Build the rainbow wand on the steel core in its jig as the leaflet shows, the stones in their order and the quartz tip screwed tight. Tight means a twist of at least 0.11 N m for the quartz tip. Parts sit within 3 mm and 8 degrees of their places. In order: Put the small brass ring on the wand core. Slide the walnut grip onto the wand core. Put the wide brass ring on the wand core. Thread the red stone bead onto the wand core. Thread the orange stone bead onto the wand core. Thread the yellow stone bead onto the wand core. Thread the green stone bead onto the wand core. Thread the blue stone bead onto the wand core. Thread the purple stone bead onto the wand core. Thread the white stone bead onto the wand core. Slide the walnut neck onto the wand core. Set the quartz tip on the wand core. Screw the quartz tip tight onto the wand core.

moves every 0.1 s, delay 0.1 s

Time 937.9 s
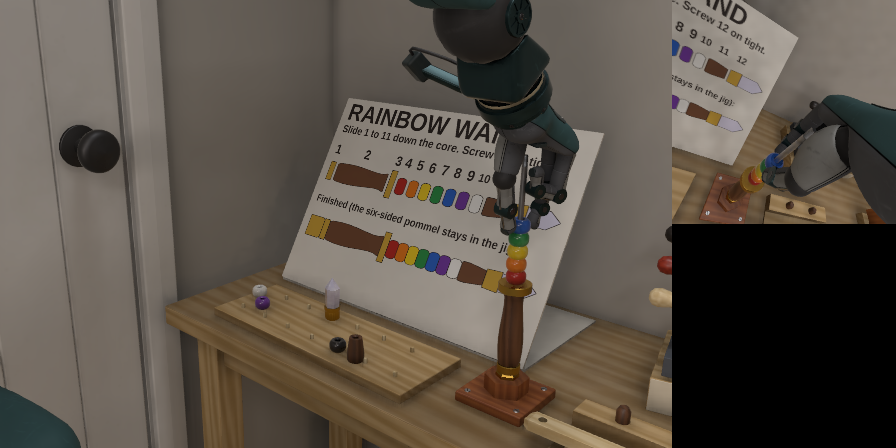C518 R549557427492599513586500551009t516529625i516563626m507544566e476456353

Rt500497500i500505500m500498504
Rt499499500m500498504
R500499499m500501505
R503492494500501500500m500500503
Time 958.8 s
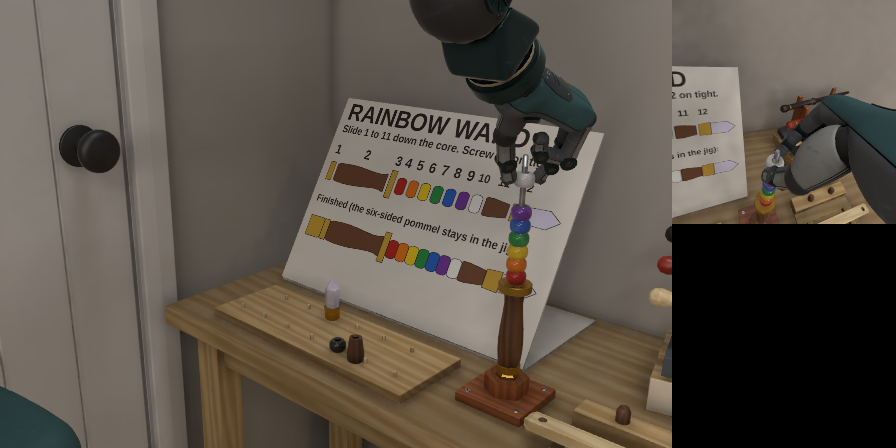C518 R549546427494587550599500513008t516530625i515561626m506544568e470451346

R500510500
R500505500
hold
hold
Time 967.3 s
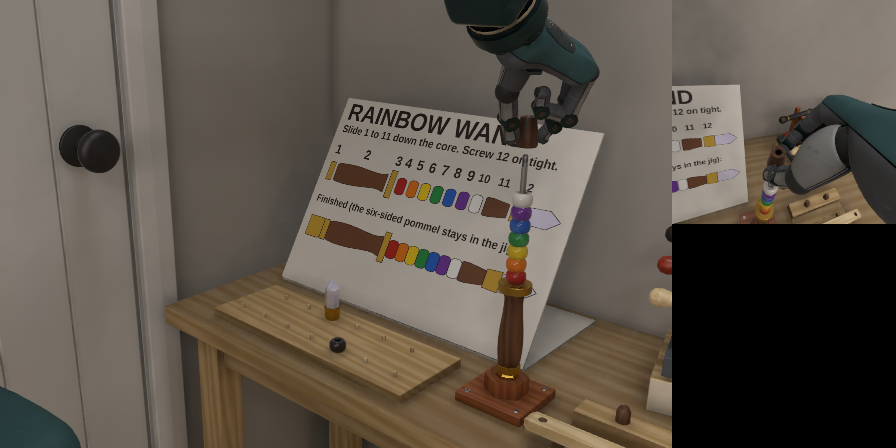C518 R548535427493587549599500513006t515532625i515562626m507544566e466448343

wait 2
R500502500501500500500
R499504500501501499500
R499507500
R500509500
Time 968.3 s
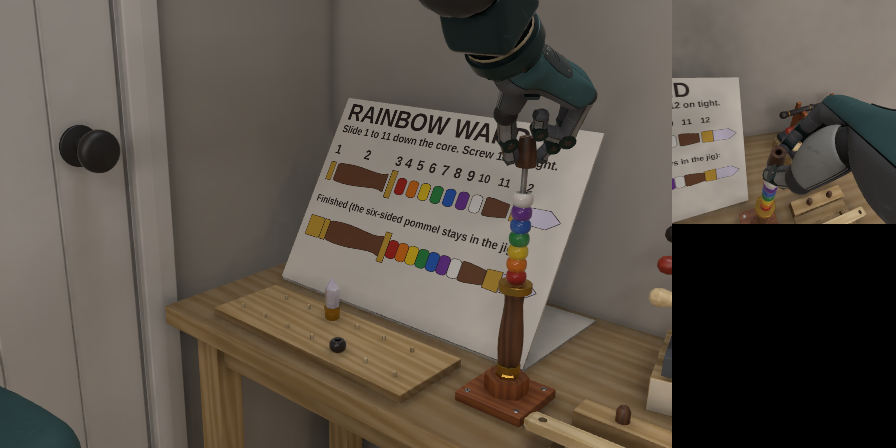C518 R548541427494586550599499513006t516532625i515562626m507544566e468449345

R500511500
R500507500
R500504500
hold
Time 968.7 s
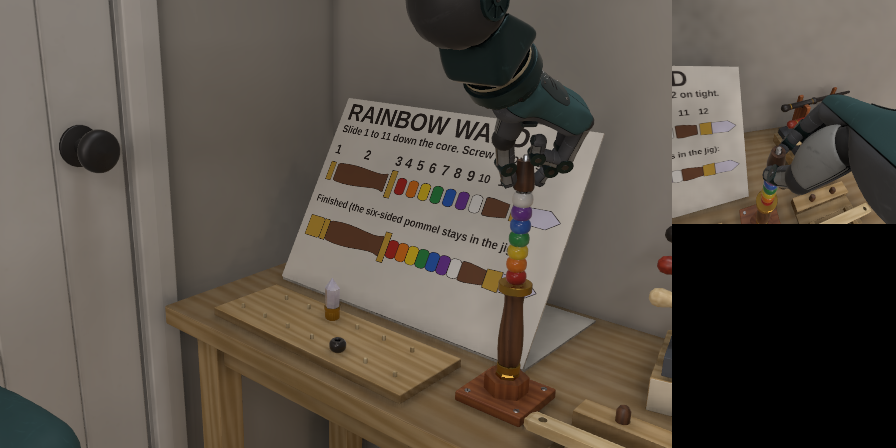C518 R548546427494586550599499513006t516532625i515562626m507544566e470451347

hold
hold
Rt500503499i500497499
Rt501500500i500499500
Rt500498500i500502500
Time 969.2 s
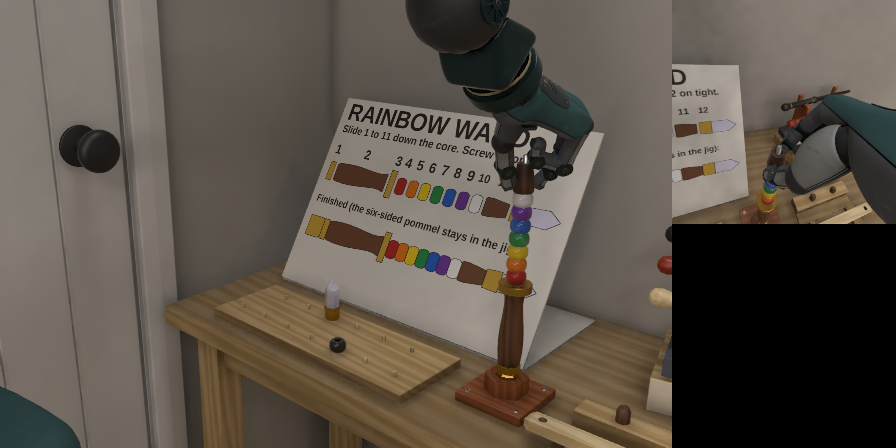C518 R548547427494586550599499513007t515531625i515562626m507544566e470451347

Rt500496500i500504500
Rt500492500i500508500m500500502
Rt500493500
Rt500496500i500504500
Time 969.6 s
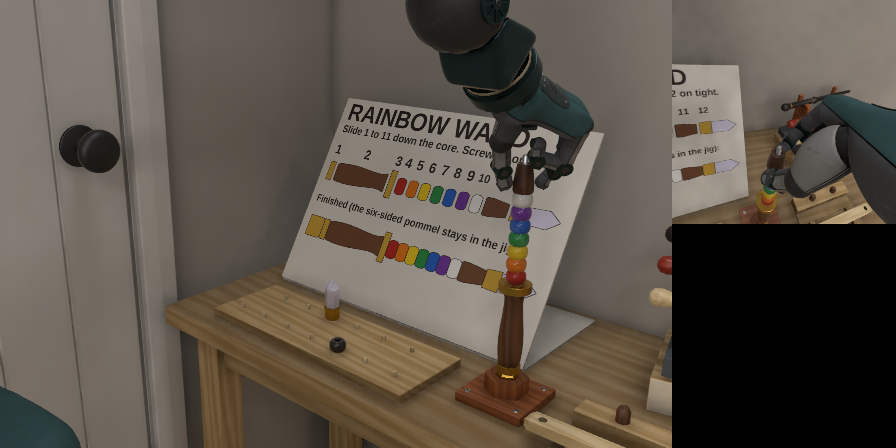C518 R548546427494586550599499513015t516526625i515568626m507544567e470451347

Rm499500506
hold
Rm500500502
R500494498m500500502
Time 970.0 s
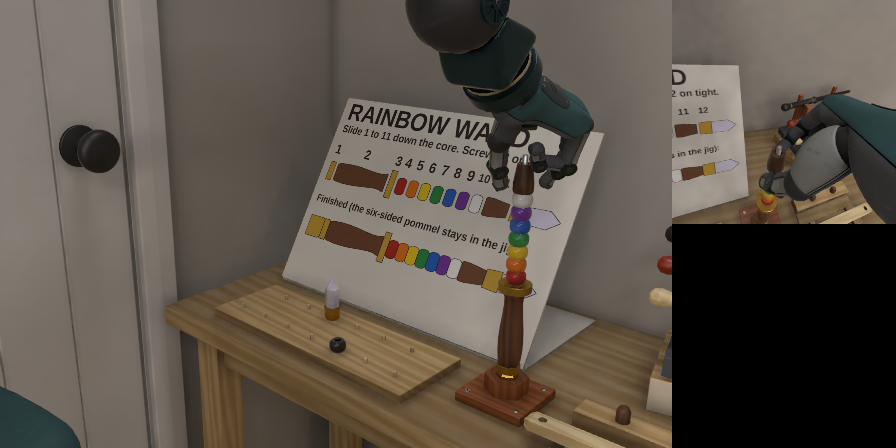C518 R548546427494586550599499513019t515523625i515570626m506544573e470451347

R501483495500501500500
R496474498499499499500
R487471508497494498500
R478480520494489498500
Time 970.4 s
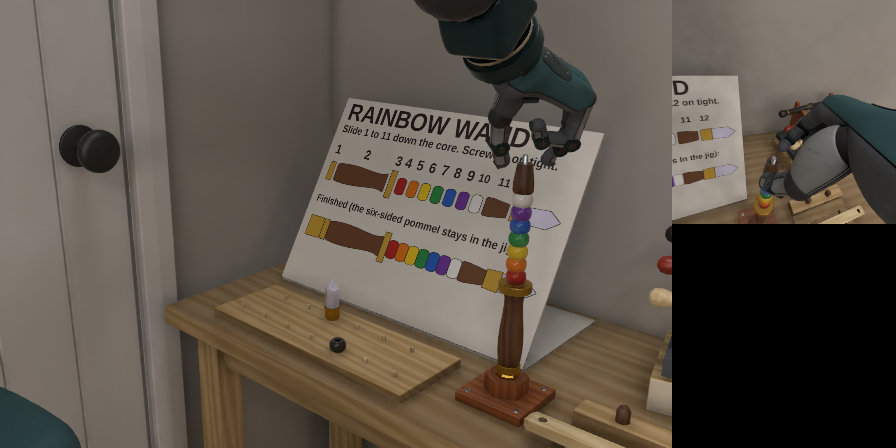C518 R547539426494587550599499514019t515523625i515570626m506543574e467449344

R473495530493485497500
R471511533492483496500
R471522532492483496500
R471529530492483495500
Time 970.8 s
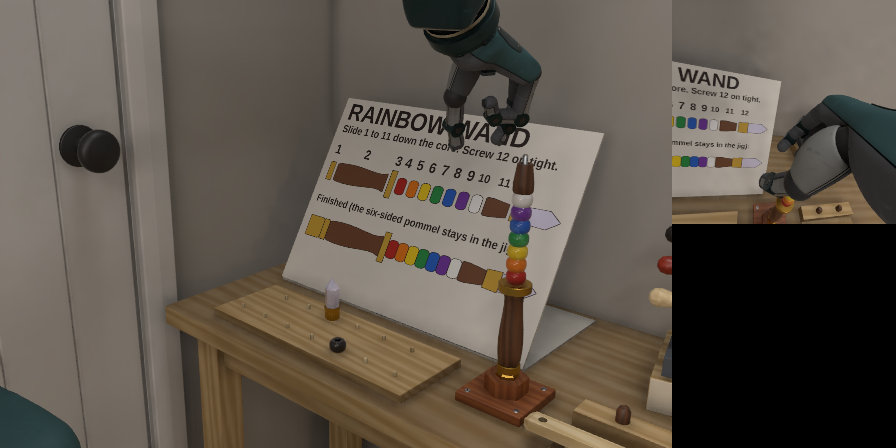C518 R536539437489592538593496535019t515523625i515570626m506543574e464449347

R471535529492483495500
R471538527492483495500
R472539526493483494500
R472539526493483494500
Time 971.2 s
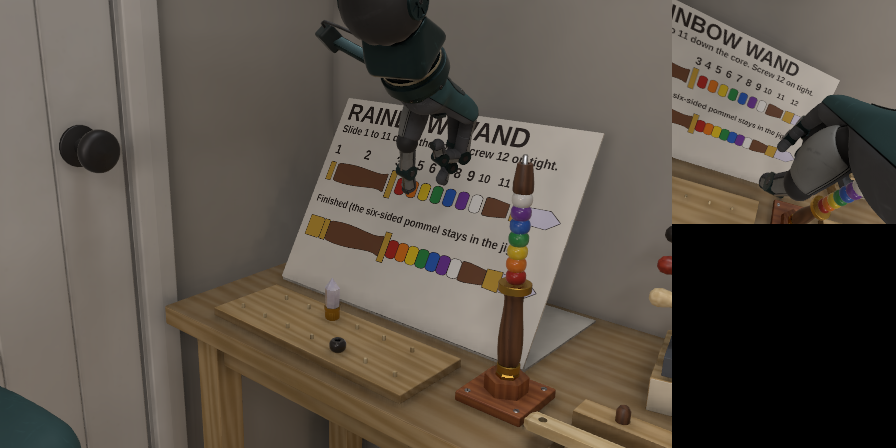C518 R525554448488596524581496558019t515523625i515570626m506543574e467454356

R471538526493483494500
R471538526493482494500
R471538526493482494500
R472537525494483495500
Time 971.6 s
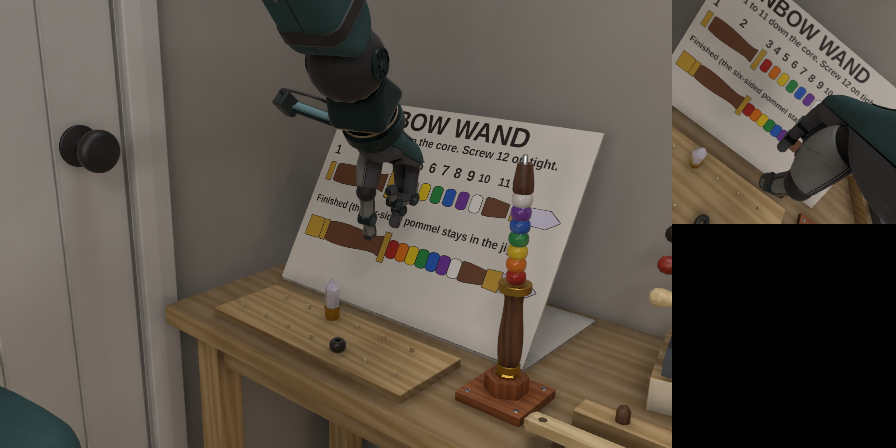C518 R514570458493599511563496577019t515523625i515570626m506543574e468461368

R472534524494484495500
R474529522495486495500
R477524519497488496500
R483517515498492497500
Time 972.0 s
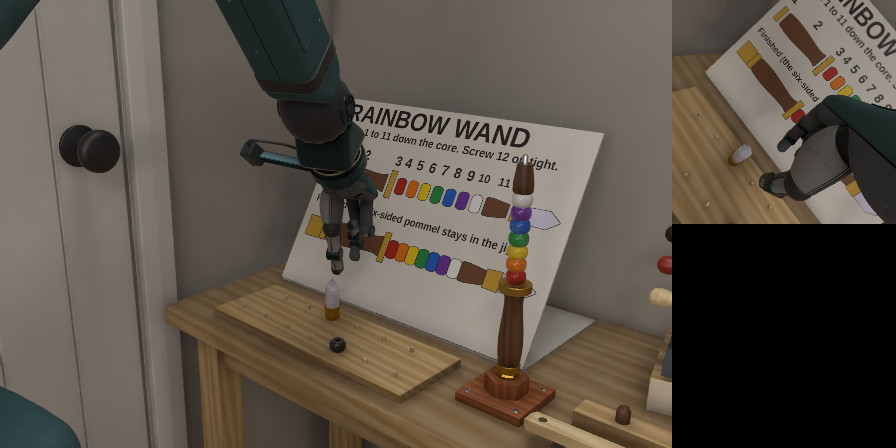C518 R504583467498600501545500589019t515523625i515570626m506543574e468471379

R489510510499495499500
R494505505
hold
hold
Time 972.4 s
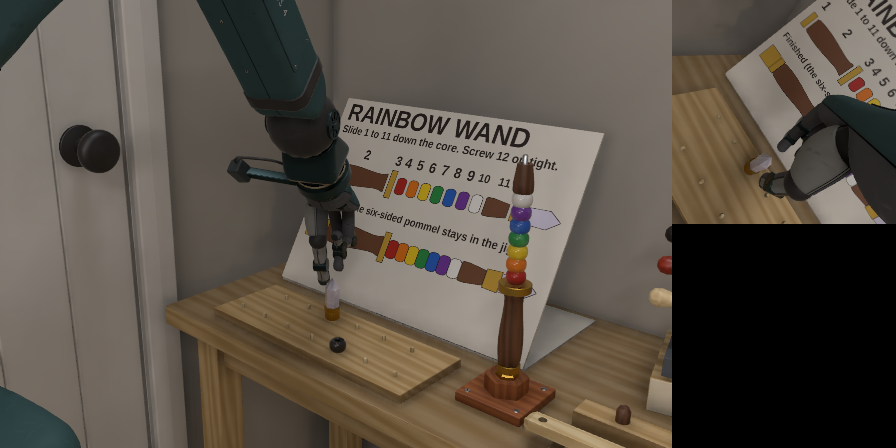C518 R500588471500600500539500592019t515523625i515570626m506543574e467475383

hold
R501507504
R503514508
R503520507
R502519503
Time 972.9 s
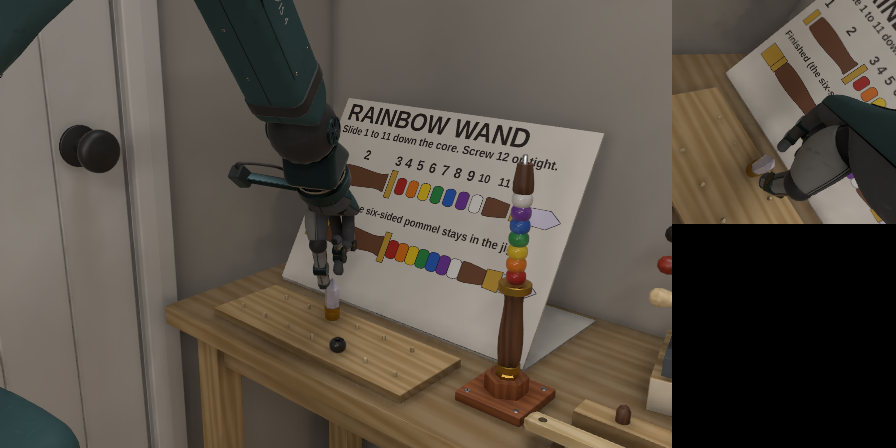C518 R500591473500600500539500592019t515523625i515570626m506543574e468479386

R500515500
R500510500
R500505500
hold
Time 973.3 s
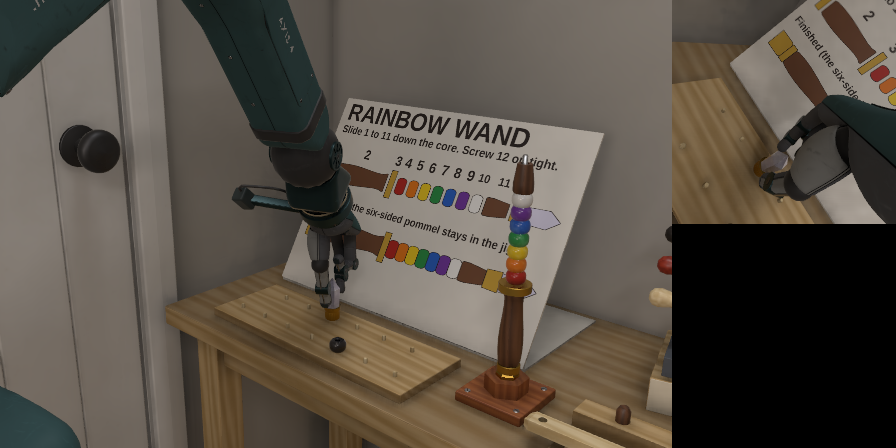C518 R500597473500600500539500592019t515523625i515570626m506543574e468482388

hold
hold
Rt500506500i500494500
hold
Rt500506500i500494500
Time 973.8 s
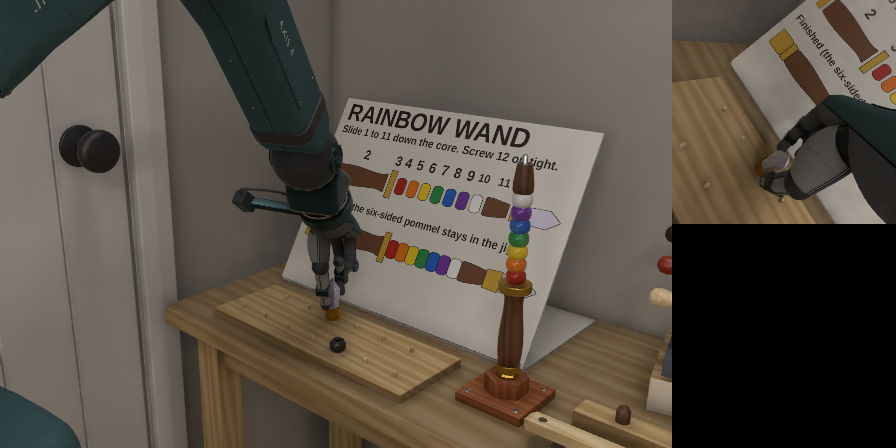C518 R501597473500600500539500592015t516526625i515568626m506543574e468482388

Rt499505500i500494500
Rt499505500i500494500
Rt499505500i500494500
Rt500501499i500497499
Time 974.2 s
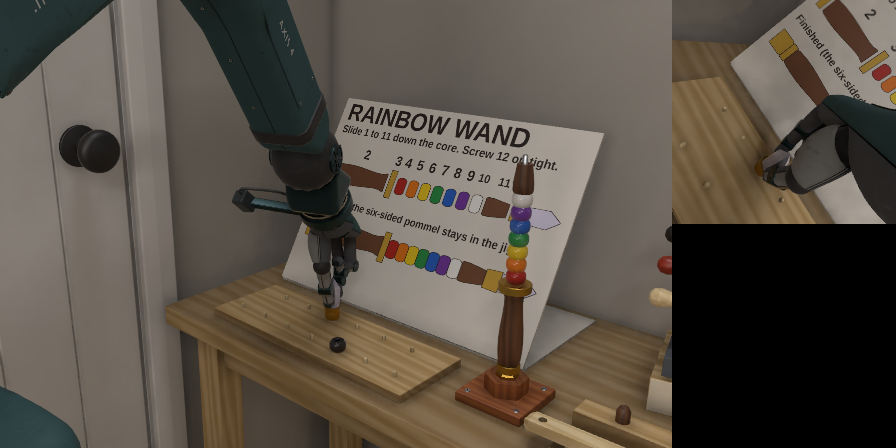C518 R501597473500600500539500592006t515531625i515561626m506543574e468482388

Rt501505498i501494498
Rt501509497i501491497m500500497
Rt501511497i501491497
Rm500500497
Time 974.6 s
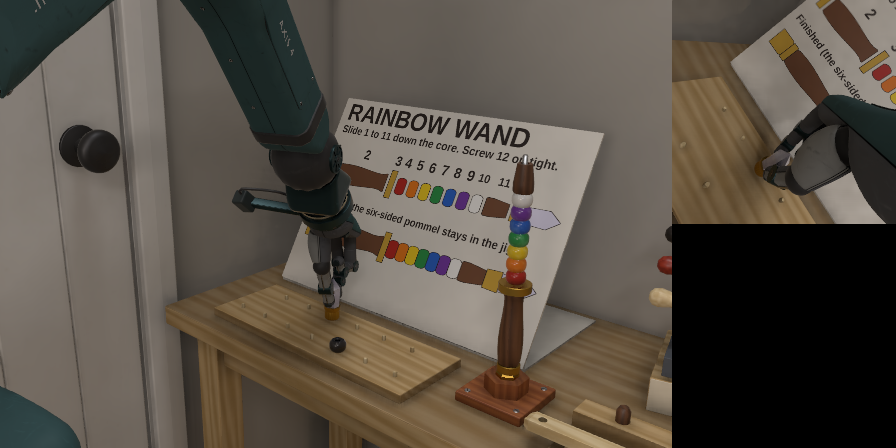C518 R501597473500600500539500592005t515532624i516560625m506544573e468482388

Rm500500497
R500497500m500500497
R500493500m500500497
R501486499
R503478497500501500500m500500497
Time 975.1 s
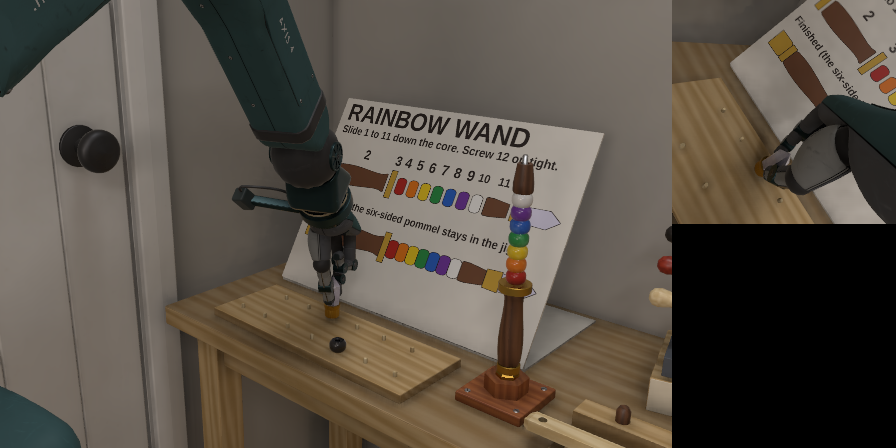C518 R501596473500600500539500592004t515532624i516560625m506544569e468481387

R510470491500502500500
R519463482500504500500
R526458476500506500500m500500497
R528457473500507500500
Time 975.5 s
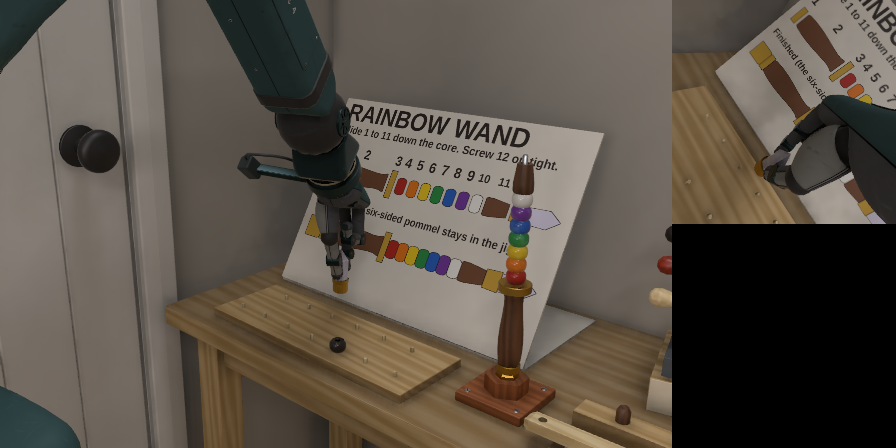C518 R505584469500600500542500591004t515532624i516560625m506544566e468473381

R529456473500507500500
R529456473499507500500m500501498
R529456473499507500500
R530456473499507500500
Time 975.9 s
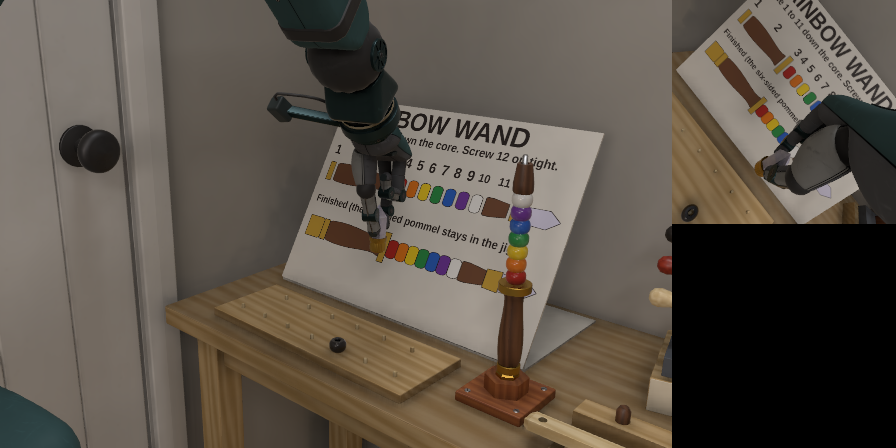C518 R516566458500600501551499586004t515532624i516560625m507544563e468462369

R530456472499507500500
R530456472499507500500
R530456472500507500500
R530456473500507500500
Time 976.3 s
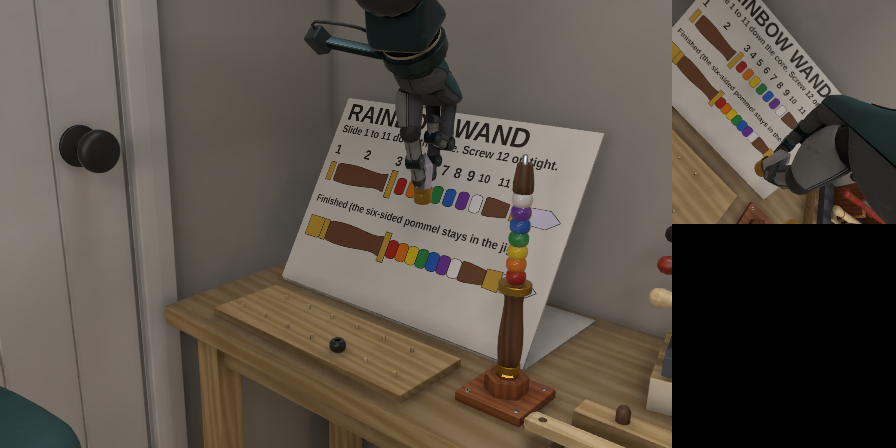C518 R528548447500600500559500581005t515533624i516560625m507545562e467455358

R530460472500507500500
R530468472499507500500
R529479473499507500500
R527490476500506500500
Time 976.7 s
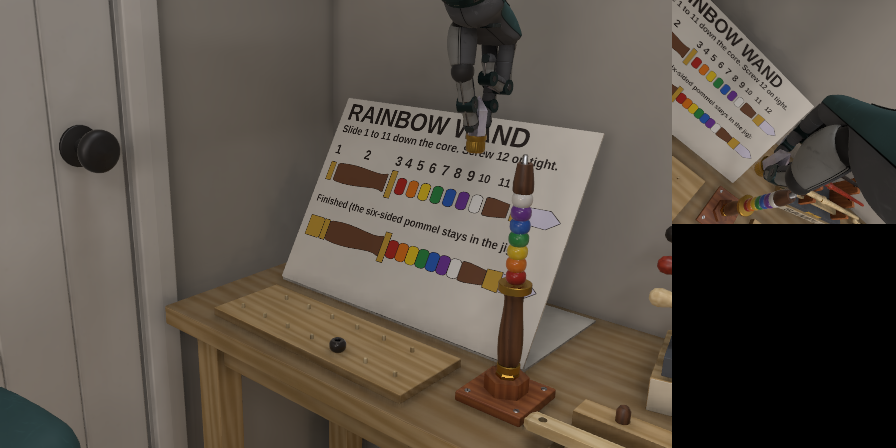C518 R539531436500600500567500574005t515533624i516560625m507545562e467451350

R521498481500505500500
R513501488500503500500
R507502493
hold
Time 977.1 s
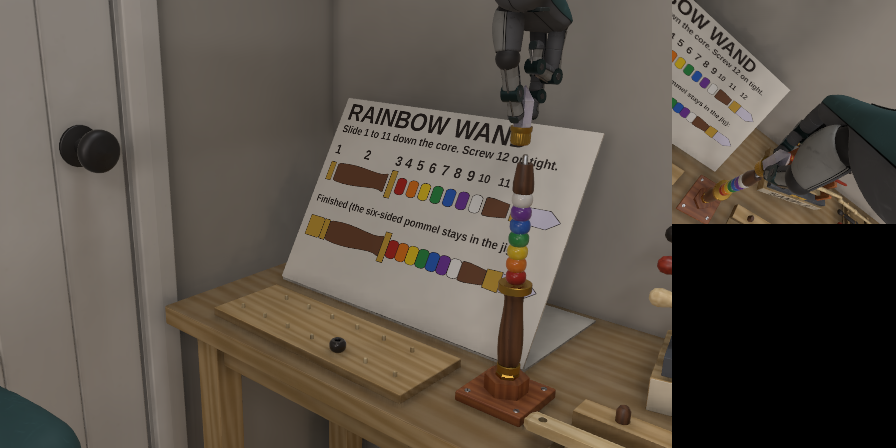C518 R548529428500600500573500569005t515533624i516560625m507545562e468450347

R501500499500500500500
hold
hold
R500502499
R500504499501501499500
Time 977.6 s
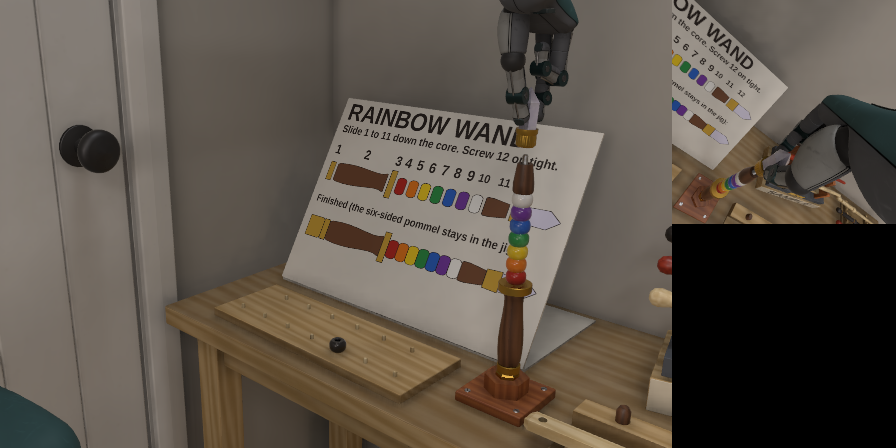C518 R548529428500600500573500569005t515533624i516560625m507545562e468451347

R500506500
R500507500
R500507500
R500505500500501501500
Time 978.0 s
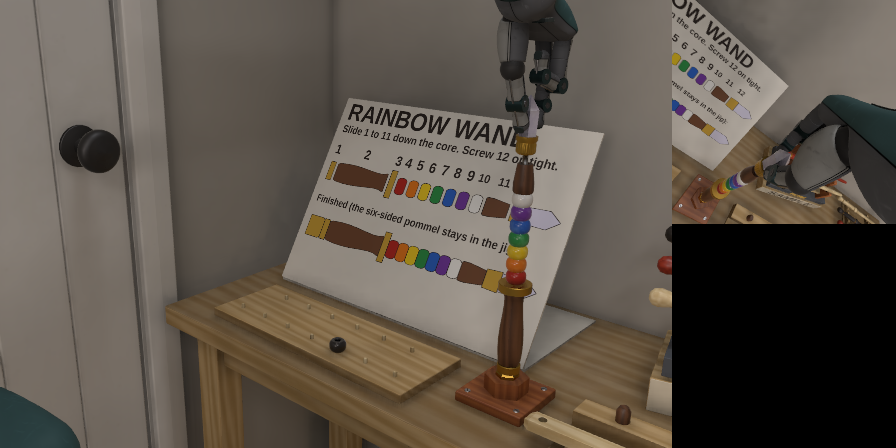C518 R548532428501600501573499568005t515533624i516560625m507545562e469451348

R500503499503506503500
R501502498506511505500
R501501498508514506500
R501502498509515506500
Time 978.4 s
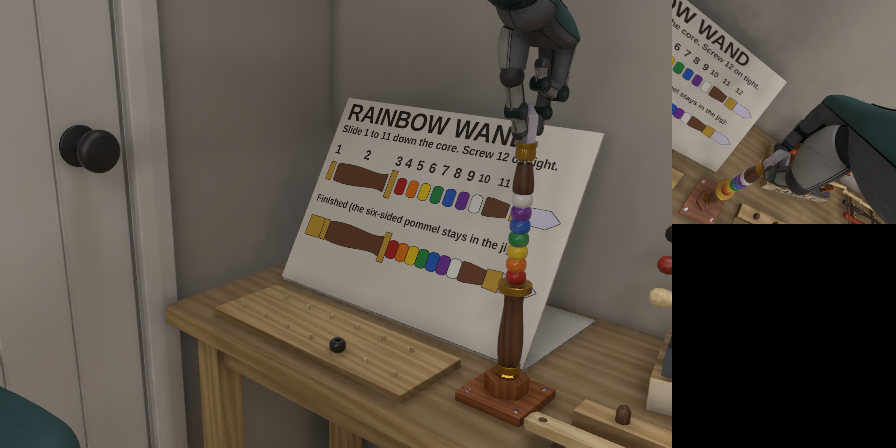C518 R548533427497600505578499562005t515533624i516560625m507545562e469451347

R501502497509514506500
R501502497508513505500
R501502499505508503500
R500501500502503501500
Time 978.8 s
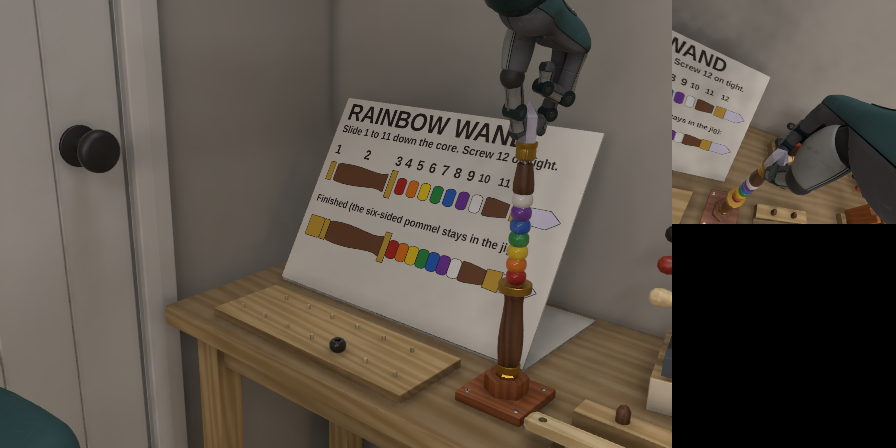C518 R549533427492598519589499545005t515533624i516560625m507545562e468450346

R500501500
hold
Rt501507498i501493498
Rt500502499i500498499
Rt500499500i500501500
Rt500497500i500503500
Rt500495500i500505500
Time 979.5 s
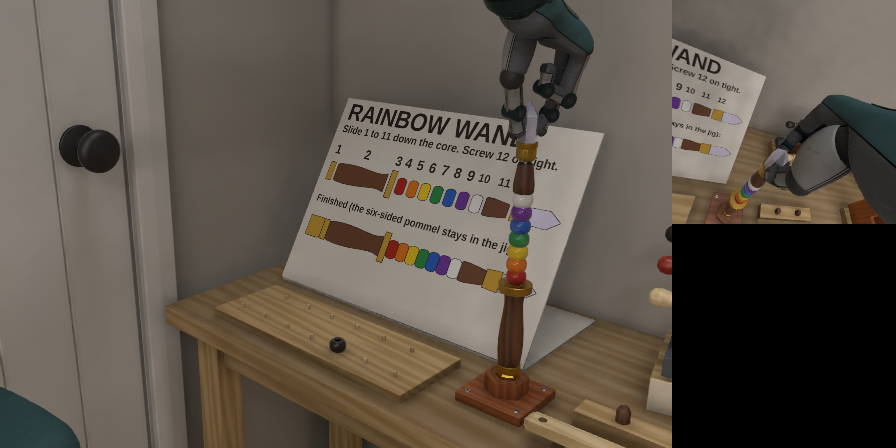C518 R549533427491597521590499543006t514531624i516560625m507545562e468450346

Rt501491500i500510500m500499505
Rt501494500i500508500m500499504
Rm500499508
Ri500501500m500499507
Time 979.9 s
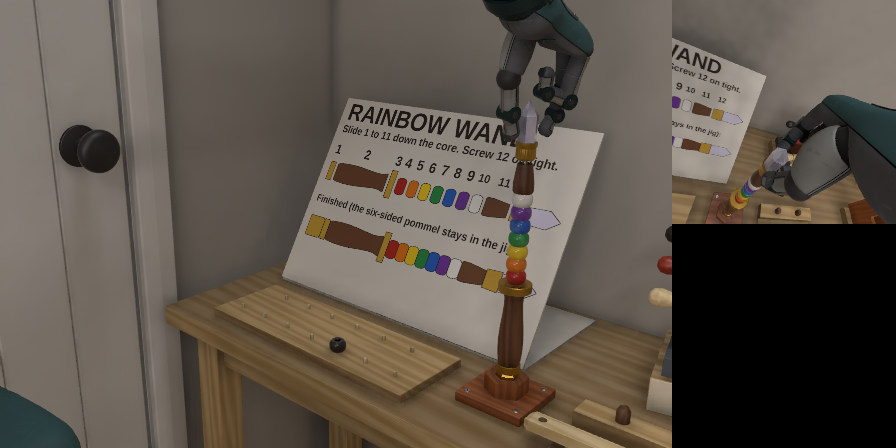C518 R549533427491597521590499543017t515524624i516569625m507544566e468450346

Rm500500506
R501500499m500500504
R503500494
R505500490499501500500
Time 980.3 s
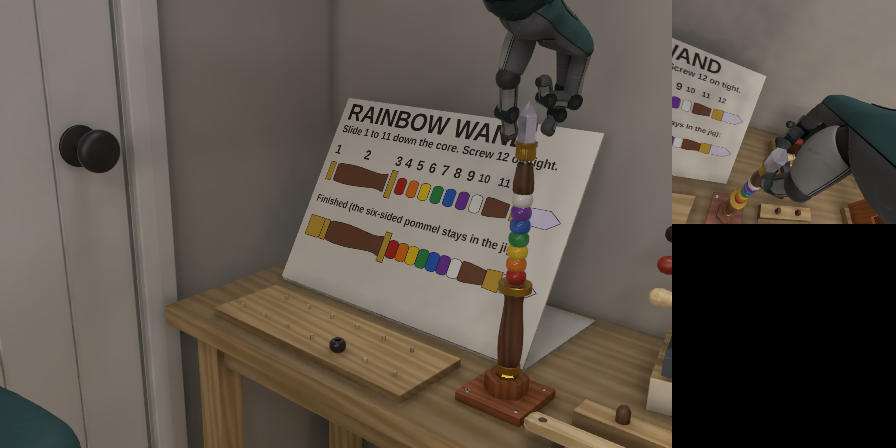C518 R549533427491597521590499543019t515523624i516570625m507543573e468450346

R503500492
hold
hold
hold
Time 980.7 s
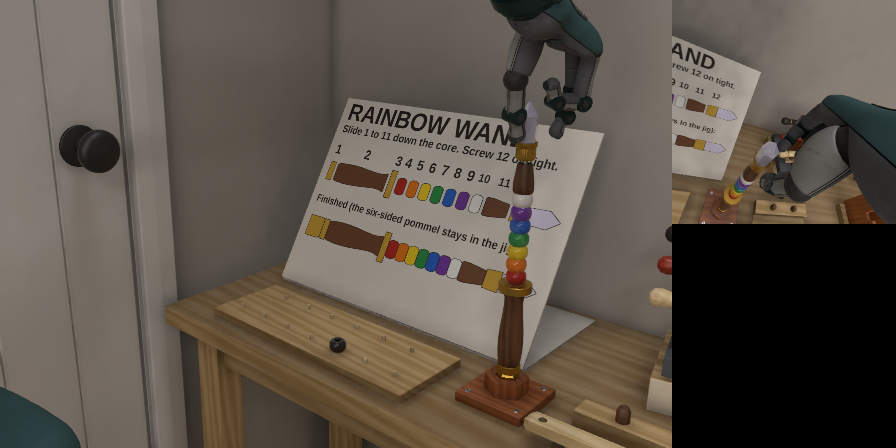C518 R550533424491598520591499542018t515523624i516570625m507543574e468449345

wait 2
Rt500497501i500505501m499500504
Rt500486502i501513502m499505522
Rt500476501i505526501m498525543
Rt500472499i507529498m499549545
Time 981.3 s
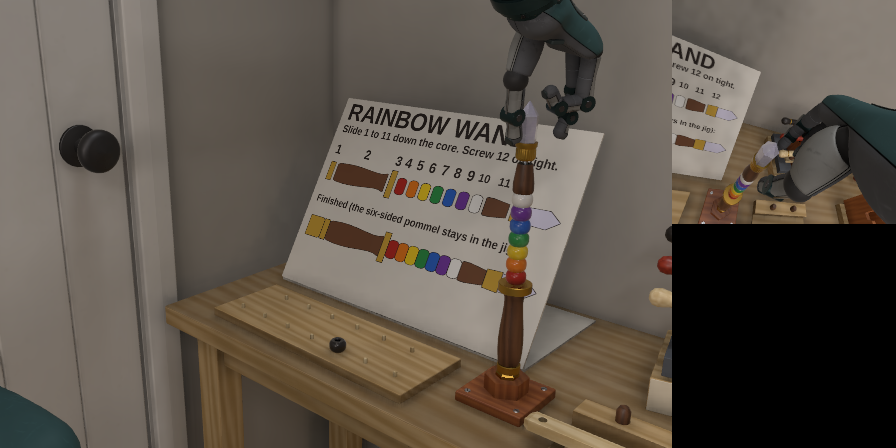C518 R550533424491598520591499542031t515516626i516579627m506544588e468449345

Rt500476497i506519498m500556529
Rt500486497i504511497m503536509
Rm502520500
hold
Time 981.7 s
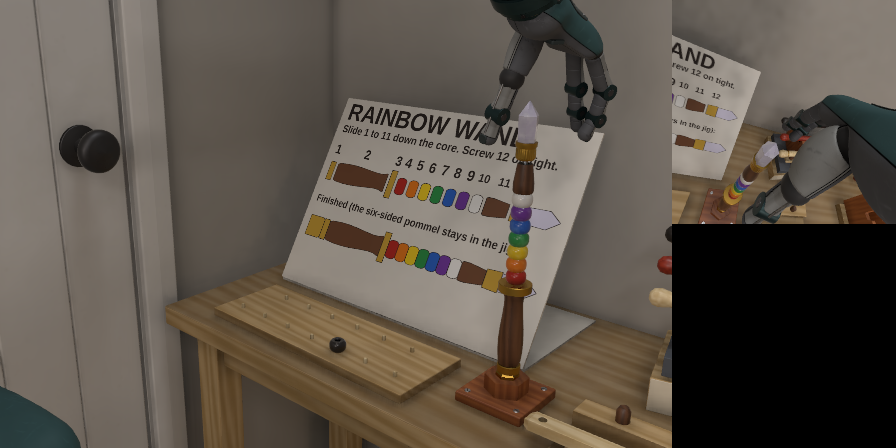C518 R550533424491598520591499542096t515489623i523603625m506600626e468449345

R500500500500499499500t500506501i501498500m500497499
R500500503490486497500t500516501i501490500m500488500
R499500507477470495500m500488500
R498500509470459494500t500512500m500488500
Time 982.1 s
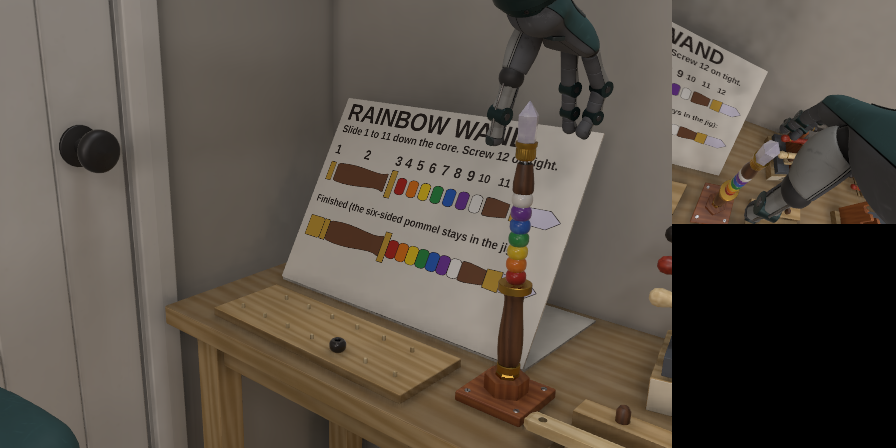C518 R550533425493600503580504559077t515501624i524593626m506594625e470451348

R497501509471455495500t500512500i500493499m500488500
R496501508473453496500t500514500i500489500m500488500
R495502508475452497500t500513500i500488500m500488500
R495502507477451499500t500504500i500488500m500495500
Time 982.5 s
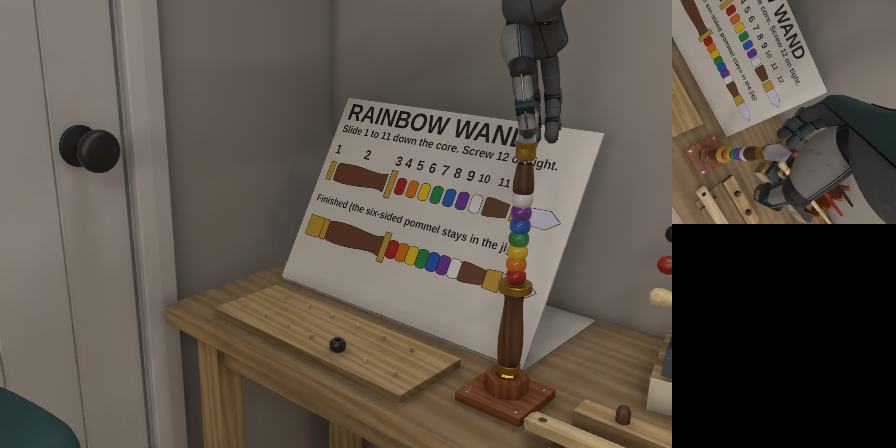C518 R549534426508594468536527589054t515514624i524584626m506582625e475456354

R495502504478451501500t500502500i500495500m500495500
R494502503480450502500t500502500i500495500m500496500
R495502502482450504500t500499500i500499500m500499500
R496501501484449506500t500503500i500496500m500498500
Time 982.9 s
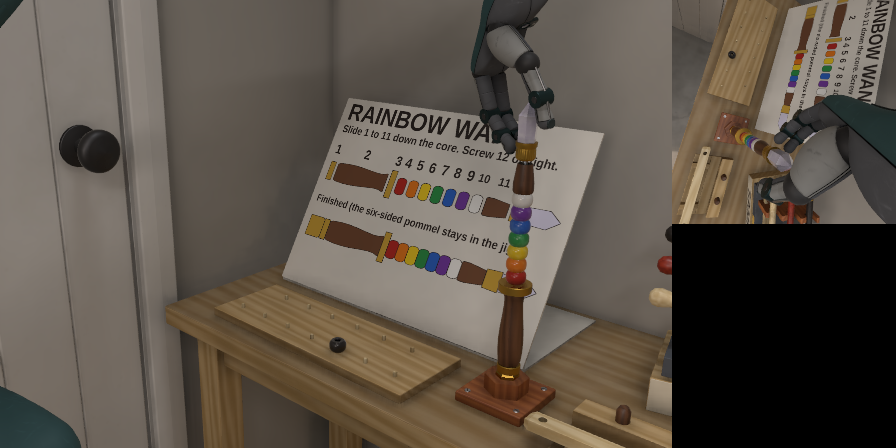C518 R548534428539582457465556575042t515518624i524575626m506575625e481466365

R497501500486449507500t500501500i500499500
R497501498491448505500t500505499i500497499m500497499
R498500495496447502500t500501500i500500499m500499500
R498499493499446501500i500501500
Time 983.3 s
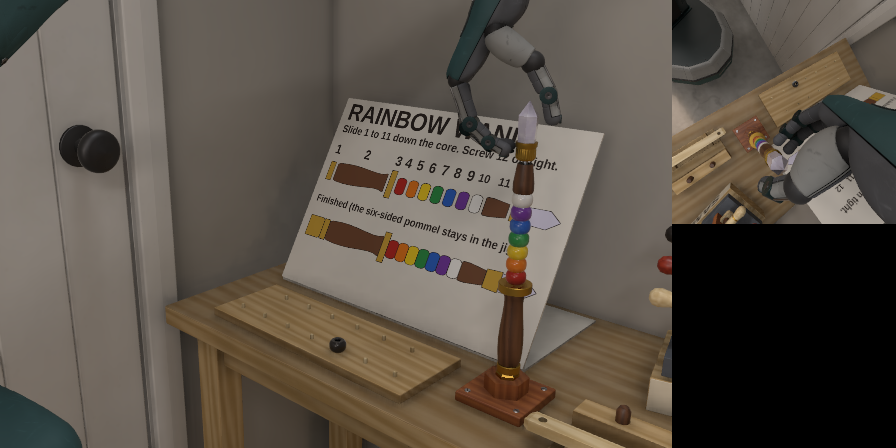C518 R547534428558580484423560522037t515521624i524573625m506573625e481468367

R499499493500446500500m500501500
R501500494500446500500m500501500
R502500494500448500500
R502500496500464500500
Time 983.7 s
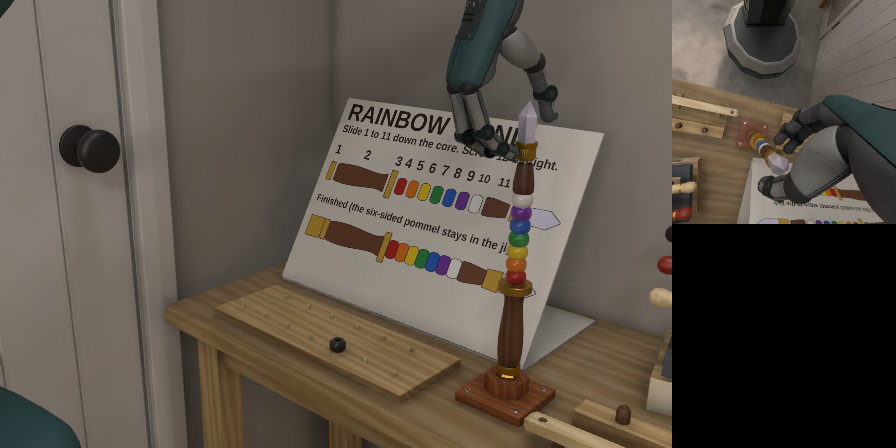C518 R547534427555580524427560468040t515520624i524575625m506574625e479463363

R501500498500484500500
hold
hold
Rt500504500i500496500m500497500
Rt500505500i500495500m500495500
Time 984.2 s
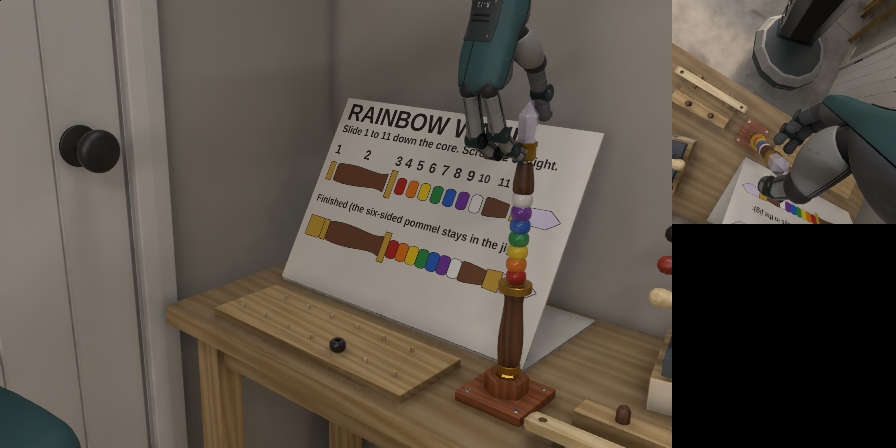C518 R547534427548580536436560452040t515520624i524575625m506574625e478461361

Rt500505500i500495500
Rt500504500i500495500m500495500
Rt500504500i500495500m500496500
Rt500504500i500495500m500496500
